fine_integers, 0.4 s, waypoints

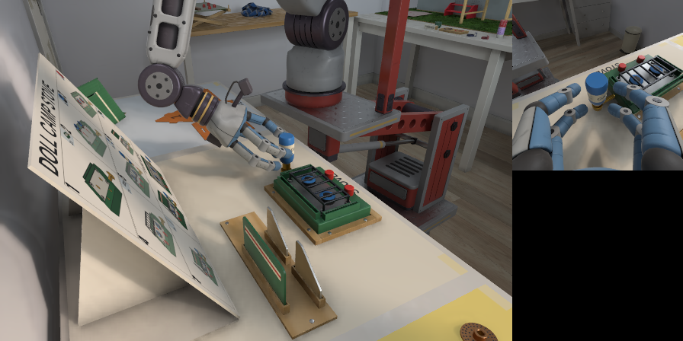R 607 245 54, -67 50 -55, 60 80 1, 46, tips 18 -32 146, 18 31 146, -18 23 145, -18 -24 145. Base. Camera 986 760 393, -46 -73 -51, -84 55 -4
60716,24484,5403,-6760,-20656,-3784,4639,1796,-3176,14629,1842,3062,14626,-1842,2337,14534,-1842,-2366,14520,0,0,0

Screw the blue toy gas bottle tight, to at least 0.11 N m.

60457,24642,5979,-649,-24580,-5452,4582,1796,-3154,14634,1842,3051,14625,-1842,2992,14660,-1842,-3049,14649,1,-5,-1
